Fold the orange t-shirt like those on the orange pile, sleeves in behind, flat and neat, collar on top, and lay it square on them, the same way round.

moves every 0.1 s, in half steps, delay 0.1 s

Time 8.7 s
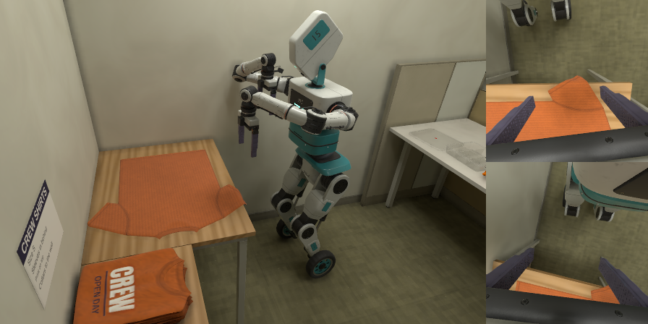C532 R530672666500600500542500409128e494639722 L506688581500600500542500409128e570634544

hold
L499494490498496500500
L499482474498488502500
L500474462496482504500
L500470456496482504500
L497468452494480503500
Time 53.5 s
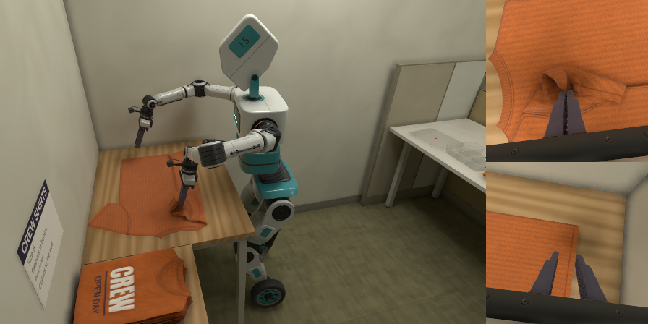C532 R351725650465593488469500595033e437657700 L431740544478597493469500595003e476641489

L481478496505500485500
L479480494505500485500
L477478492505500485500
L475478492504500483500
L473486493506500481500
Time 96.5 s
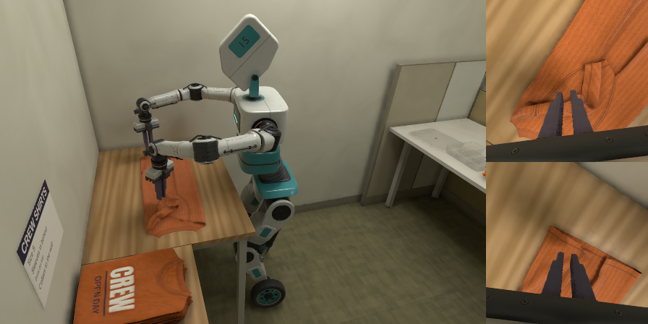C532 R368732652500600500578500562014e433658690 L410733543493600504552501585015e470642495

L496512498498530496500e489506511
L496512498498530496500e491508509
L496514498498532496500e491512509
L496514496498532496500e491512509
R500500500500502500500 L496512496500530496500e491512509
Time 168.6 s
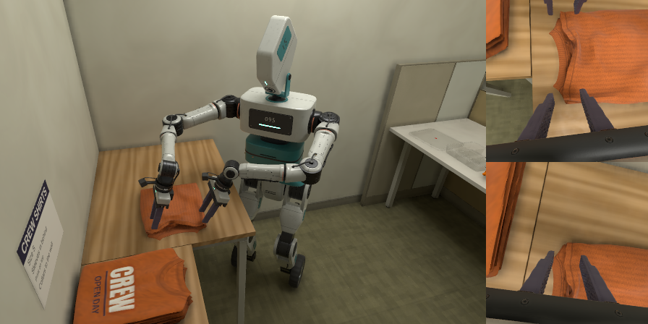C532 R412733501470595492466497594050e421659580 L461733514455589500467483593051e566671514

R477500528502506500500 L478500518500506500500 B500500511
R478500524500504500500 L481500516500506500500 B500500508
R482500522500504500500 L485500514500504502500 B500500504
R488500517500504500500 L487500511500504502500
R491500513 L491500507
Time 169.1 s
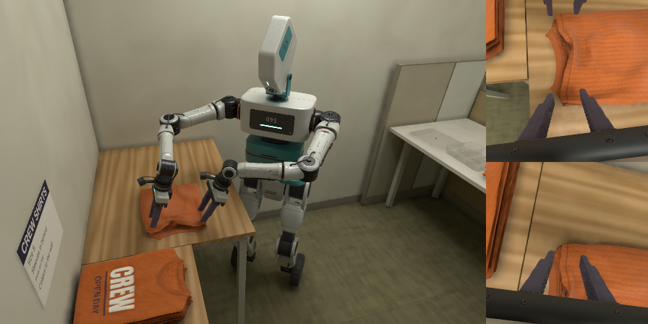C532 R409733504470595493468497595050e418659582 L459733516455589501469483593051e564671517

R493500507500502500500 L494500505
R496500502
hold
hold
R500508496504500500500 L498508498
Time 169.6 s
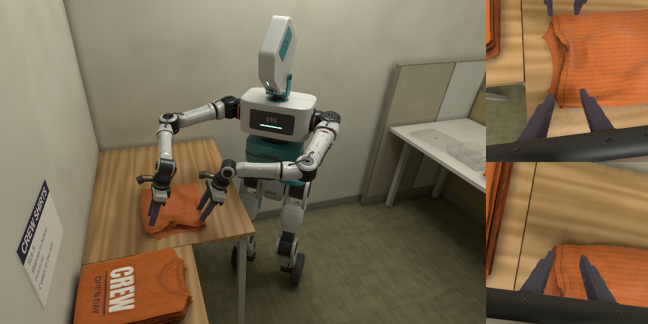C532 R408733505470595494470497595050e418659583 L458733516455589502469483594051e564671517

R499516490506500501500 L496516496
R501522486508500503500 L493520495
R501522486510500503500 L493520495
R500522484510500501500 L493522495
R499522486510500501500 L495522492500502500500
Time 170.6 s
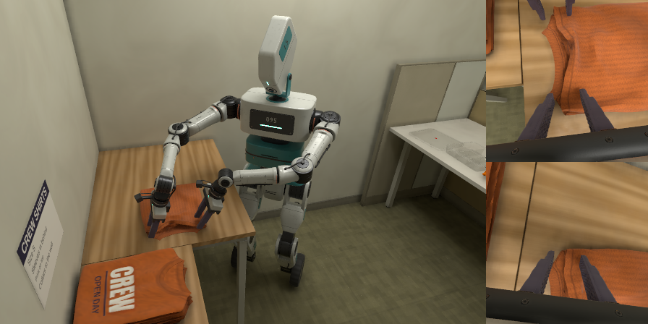C532 R408743499467594507470482594050e431664568 L455743514455589502470482594051e560675520

R500512500 L500512500
R500514500 L500512500
R500512498 L500512500
R500510498 L500512500
R500510500 L500510500
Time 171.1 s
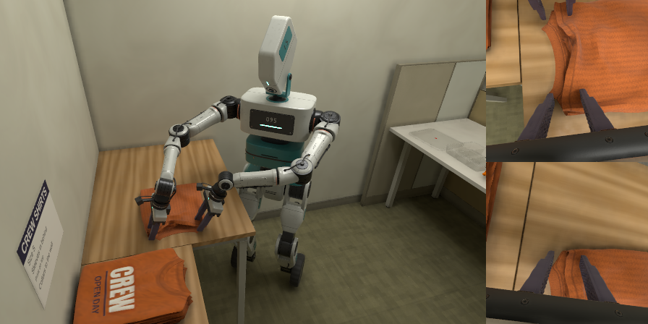C532 R408746499467594507470482594050e432666568 L455746514455589502470482594051e560677521

L500506500
hold
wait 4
R498502502502500500495 L498502502502500500495
R498502504502500502490 L498502504502500500490
R499502506504500502500 L499502506504500502500
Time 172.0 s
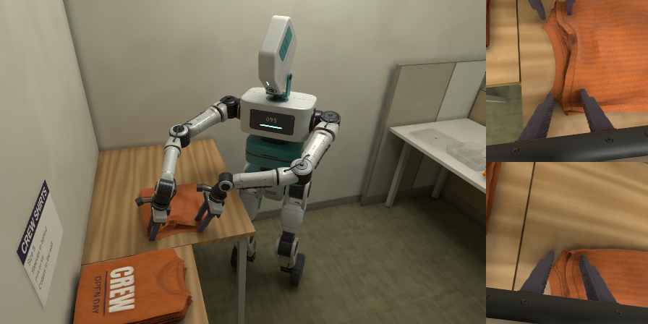C532 R408747500467594508470482594051e432666568 L455746514455589503470482594051e560677521

R497502506504500502490 L497502508506500501486
R498500504504500502500 L498500504504500502500
R498500504504500502494 L498500504504500502494
R498500504506500501500 L498500504506500501500
R498500504506500501496 L498500504506500501496
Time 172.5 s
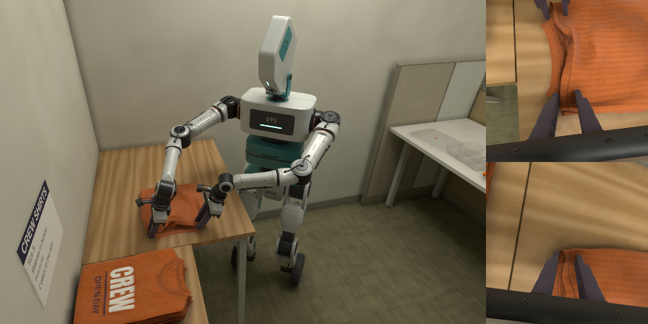C532 R407747501466593511471478593031e434666566 L455746516454588507471477593031e560678521

R499502506506500501500 L499500506506500501500
R499502506506500503495 L498502504506500503495
R498502504508500503500 L498502504508500503500
R498500504510500503495 L498500504508500503496
R498500504510500503500 L497502506508500503500
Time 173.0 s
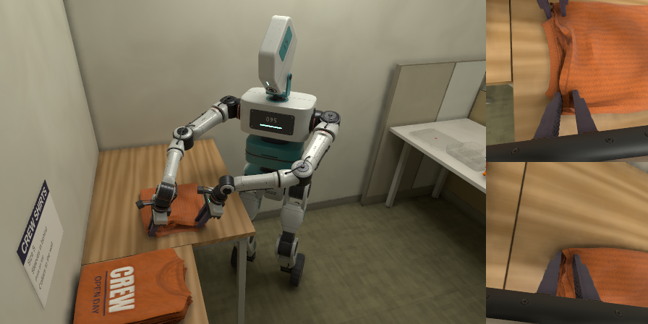C532 R407747502464591518471470591018e439667562 L455746517451586513471470591019e561680521

R498500504506500503495 L499500506508500501494
R499500506504500502500 L498500504
R497500506 L498500504502500500500
L498500504
hold
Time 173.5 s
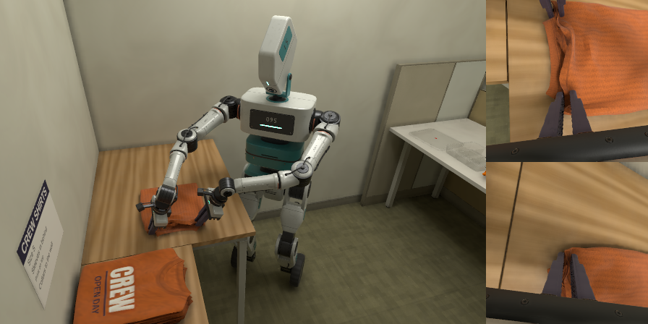C532 R407746504462590523472466589013e441667561 L454746518451585517472466590013e561681522

hold
R500502500500500500493 L500500500500500500494
R500502500500500500493 L500500502500500500494
R500500502500500500493 L500500502500500500494
hold
L500502498
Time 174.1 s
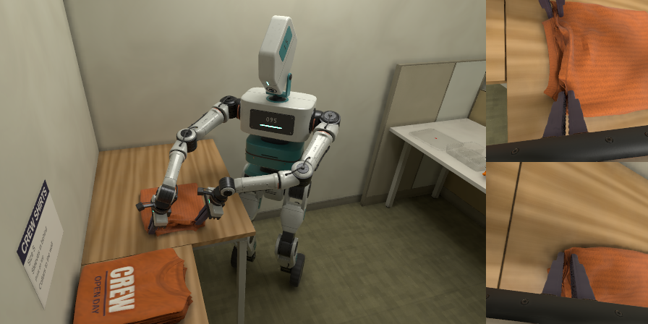C532 R407746504462590523472466590007e440667561 L454746519450585517472466590006e561681522

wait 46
R498504500 L500500500
L500500502
hold
hold
hold
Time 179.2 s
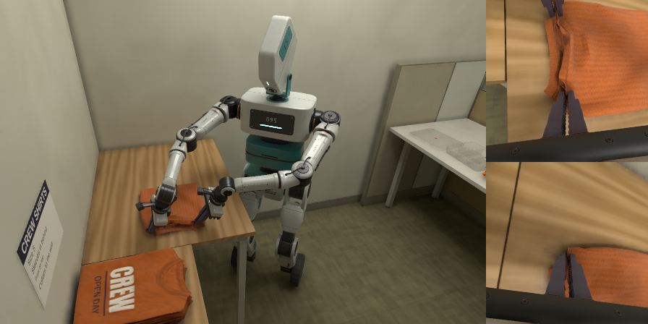C532 R407746504462590523472465589007e440667561 L454746519450585517472466590006e561681522

hold
R500496500492500497500 L498492500494500499500
R500486500485500495500 L498484500485500495500
R498478500483500494500 L498478502483500494500
R500476500483500494500 L500476502483500496500
R500474500483500494500 L500474500483500496500
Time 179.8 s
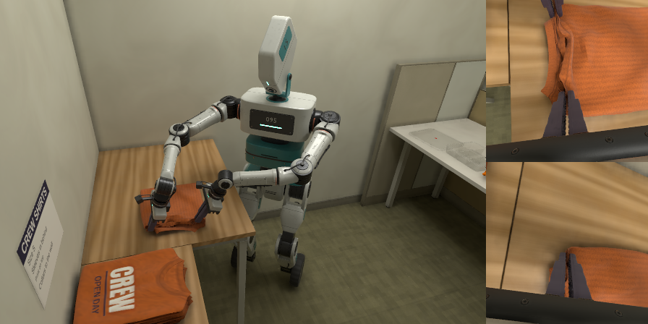C532 R407742504466593512471477593006e429663570 L454742519453588507470477593006e560676520

R500472500483500496500 L500472500483500494500
R500470500483500496500 L498472502485500493500
R500470500483500494500 L500472502485500495500
R500470500485500493500 L502468500483500496500
R500468500485500493500 L502466500483500494500
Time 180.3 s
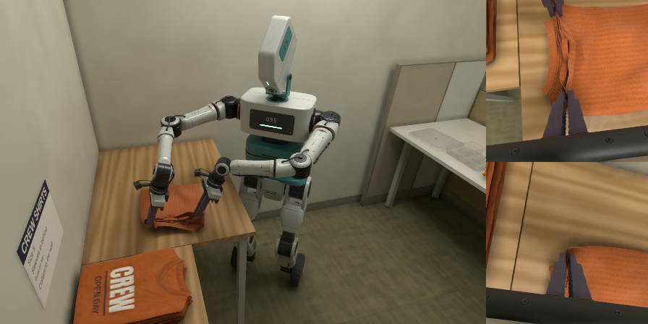C532 R407734504470595497470493595006e420659580 L454733519458590493469493595006e557668520

R502464500483500494500 L502466502485500493500
R502464500483502494500 L502464502485502493500
R504462500485500493500 L506460501483500494500
R506460499485500493500 L508460499483500494500
R506456499483500494500 L506458501485500493500
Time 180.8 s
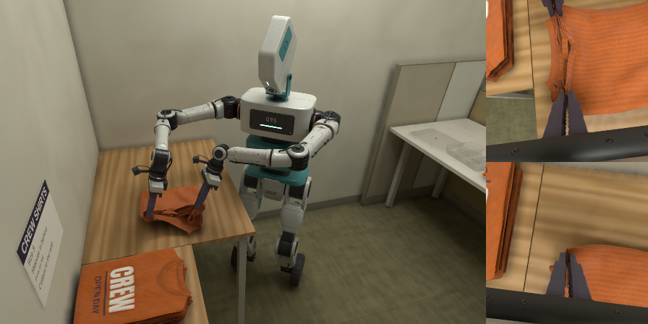C532 R408723504476595482470510595006e413656591 L455723519463590479470510595006e554659520

R506458499485500493500 L506460501485500493500
R504476502491500495500 L504474502
L502492500498500498500
hold
hold
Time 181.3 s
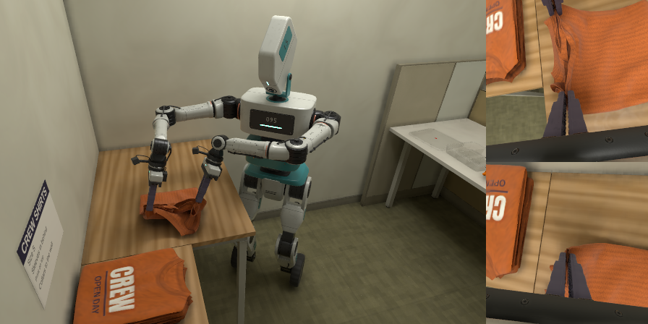C532 R408718504479595476470518594006e411655595 L456717519466590473470517594006e552655521

L500500500
hold
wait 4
L493512489507500505500
L484522478513500513500
L482526476516500515500
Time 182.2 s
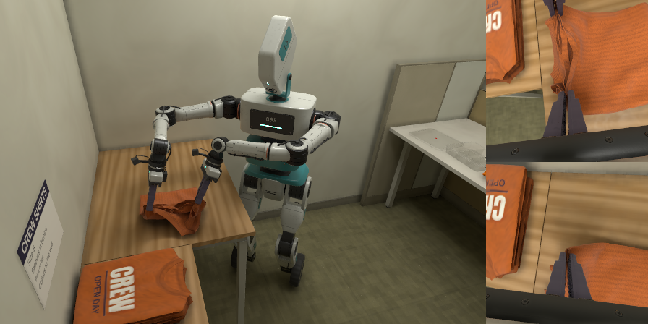C532 R408718504479595476470517594006e411655595 L454720517462590477470511595006e554658520

L484524478515502513500
L484524479515502513500
L486526481513500513500
L488526483511500511500
L488526485511500509500
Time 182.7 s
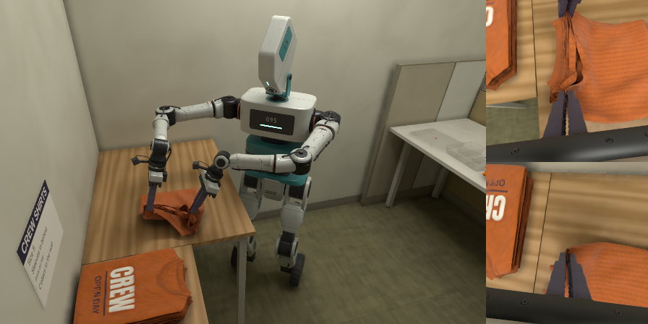C532 R408718504479595476470517594006e411655595 L450727512452587490470495595006e558666519

L489528487511498509500
L491528487511498509500
L491526487509500509500
L491526489509500507500
L493528491509500507500
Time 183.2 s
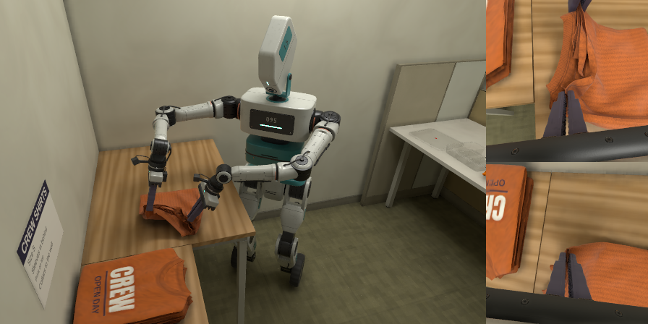C532 R408718504479595476470517594006e411655595 L447735508445584498470483594006e559673520

L493526493507500505500
L497518494502498504500
hold
R500498500 L502500500500500500500
hold
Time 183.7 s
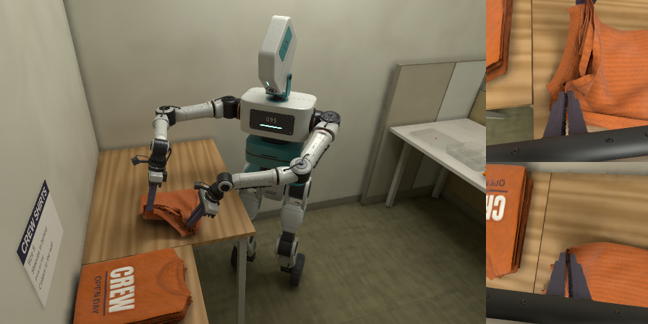C532 R408718504479595476470517594006e411655595 L447738507443582500470479593006e559676521

hold
hold
L500512498504500502500
L500524498508500503500
L500526498508500503500
L500520498508500503500
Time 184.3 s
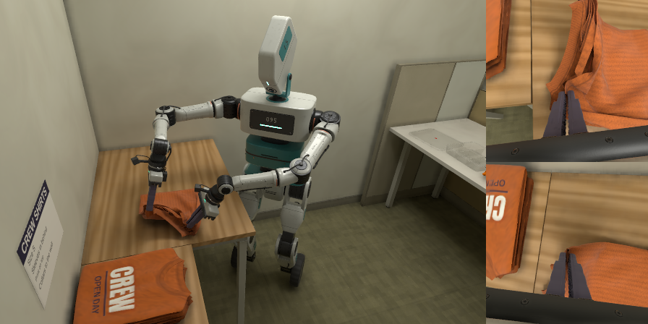C532 R408718504479595476470517594006e411655595 L447741507442581503471475592006e559679522

L500516498
L502512500502500500500
L500510502502500500500
L500510500
hold
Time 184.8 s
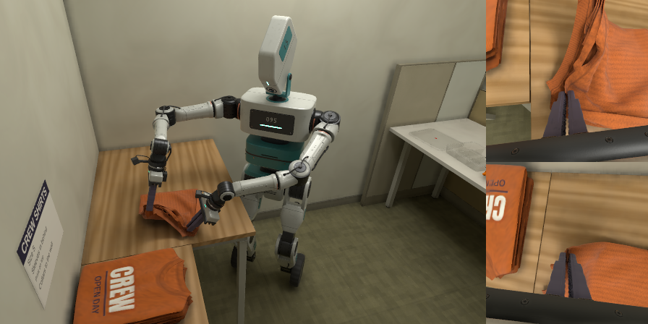C532 R408718504479595476470517594006e411655595 L447745506441580507471471591006e558681523

L500506500
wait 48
R500506496 L504506502
R499510494502500500500 L508506501502500498500
R499514494502500502500 L510506501
R501514494 L514506501
